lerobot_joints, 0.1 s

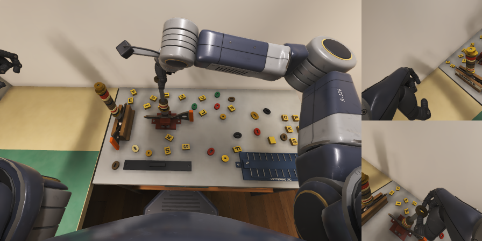R joints 11 89 -80 99 56 -84 82, 468 77 1032, -3 17 -98, 99 14 0, 12, tips 17 27 107, 17 65 108, 6 45 63, -10 43 56, -22 41 51. L joints 86 74 -47 83 84 -96 -19, 419 499 1078, -1 -9 -100, -98 18 0, 26, tips 16 -19 107, 16 -75 108, 6 -44 74, -10 -40 66, -21 -39 59. Torso joints 568. Base. Head 1 60. Camera 100 3 1412, 50 1 -87, 2 -100 0
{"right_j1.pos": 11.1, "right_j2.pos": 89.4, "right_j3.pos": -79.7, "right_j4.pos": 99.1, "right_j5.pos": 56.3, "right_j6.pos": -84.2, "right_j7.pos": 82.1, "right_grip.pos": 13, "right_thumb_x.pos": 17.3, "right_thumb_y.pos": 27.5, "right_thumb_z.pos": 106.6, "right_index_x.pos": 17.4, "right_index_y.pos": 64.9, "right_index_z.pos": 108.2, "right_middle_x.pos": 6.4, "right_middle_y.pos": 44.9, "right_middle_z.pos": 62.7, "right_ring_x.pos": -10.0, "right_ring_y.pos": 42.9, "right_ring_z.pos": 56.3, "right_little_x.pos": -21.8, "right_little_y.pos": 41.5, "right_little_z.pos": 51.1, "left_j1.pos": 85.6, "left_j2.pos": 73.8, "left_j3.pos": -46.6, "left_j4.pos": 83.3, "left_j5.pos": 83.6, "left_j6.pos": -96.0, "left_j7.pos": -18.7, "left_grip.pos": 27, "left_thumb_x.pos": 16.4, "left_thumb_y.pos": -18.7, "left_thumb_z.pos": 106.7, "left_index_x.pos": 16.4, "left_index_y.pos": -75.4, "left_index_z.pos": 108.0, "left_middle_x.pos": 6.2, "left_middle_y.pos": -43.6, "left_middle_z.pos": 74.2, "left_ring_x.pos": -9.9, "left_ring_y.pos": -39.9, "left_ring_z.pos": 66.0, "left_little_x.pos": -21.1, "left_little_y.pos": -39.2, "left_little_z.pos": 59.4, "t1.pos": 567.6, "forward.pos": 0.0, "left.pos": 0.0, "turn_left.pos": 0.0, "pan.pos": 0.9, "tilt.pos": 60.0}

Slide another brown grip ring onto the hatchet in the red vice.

{"right_j1.pos": 11.3, "right_j2.pos": 89.6, "right_j3.pos": -80.9, "right_j4.pos": 99.4, "right_j5.pos": 56.3, "right_j6.pos": -83.3, "right_j7.pos": 82.8, "right_grip.pos": 0, "right_thumb_x.pos": 17.3, "right_thumb_y.pos": 30.8, "right_thumb_z.pos": 104.6, "right_index_x.pos": 18.4, "right_index_y.pos": 58.9, "right_index_z.pos": 106.0, "right_middle_x.pos": 6.4, "right_middle_y.pos": 45.0, "right_middle_z.pos": 63.1, "right_ring_x.pos": -10.1, "right_ring_y.pos": 42.5, "right_ring_z.pos": 55.9, "right_little_x.pos": -21.3, "right_little_y.pos": 41.4, "right_little_z.pos": 51.3, "left_j1.pos": 85.5, "left_j2.pos": 74.3, "left_j3.pos": -46.3, "left_j4.pos": 83.0, "left_j5.pos": 83.9, "left_j6.pos": -96.2, "left_j7.pos": -18.5, "left_grip.pos": 26, "left_thumb_x.pos": 16.2, "left_thumb_y.pos": -19.1, "left_thumb_z.pos": 107.5, "left_index_x.pos": 16.8, "left_index_y.pos": -75.4, "left_index_z.pos": 108.1, "left_middle_x.pos": 6.2, "left_middle_y.pos": -43.7, "left_middle_z.pos": 73.9, "left_ring_x.pos": -9.9, "left_ring_y.pos": -39.8, "left_ring_z.pos": 66.0, "left_little_x.pos": -20.8, "left_little_y.pos": -39.3, "left_little_z.pos": 59.4, "t1.pos": 563.5, "forward.pos": 0.0, "left.pos": 0.1, "turn_left.pos": 0.0, "pan.pos": 0.9, "tilt.pos": 60.0}
